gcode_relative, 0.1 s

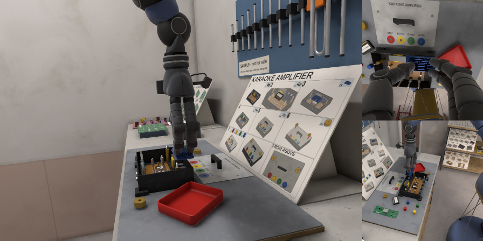R 657 -135 113, -1 1 -100, -26 -96 -1, 34, tips 0 -30 177, 15 26 178, -15 26 178. Base. Camera 419 -614 252, 45 88 -16, 88 -46 -7

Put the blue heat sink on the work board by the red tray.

G91 G1 X10.9 Y-19.3 Z-1.7 A0.0 B0.0 C0.0 S18.5
